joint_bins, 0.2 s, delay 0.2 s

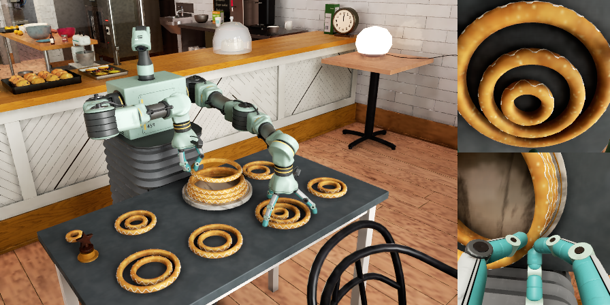R joints 102 24 -92 126 -113 98 10, 371 -41 115, 5 9 -99, -47 -88 -10, 7, tips 0 -17 147, 6 5 143, -7 6 144. L joints 86 0 -90 21 -125 104 31, 681 120 8, 1 1 -100, 74 67 1, 142, tips 0 103 132, 90 -52 133, -91 -52 132. Torso joints 270. Base. Camera 1534 -763 759, -73 56 -40, 62 78 -3

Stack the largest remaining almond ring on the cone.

125 128 125 128 125 127 130 0 128 122 133 127 134 130 128 135 131 128 128 128 129 128 128 128 255 128 125 130 126 129 129 130 130 130 128 128 128 128
